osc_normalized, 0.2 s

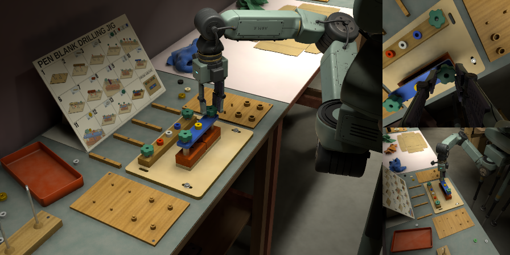R 614 -66 978, 0 0 -100, -52 -86 0, 34. Base. Camera 58 920 1668, 44 -70 -56, -86 -52 -3

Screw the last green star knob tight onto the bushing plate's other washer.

[0.003, 0.002, -0.001, 0.003, 0.002, -0.667, 0.98, 0.000, 0.000, 0.000]
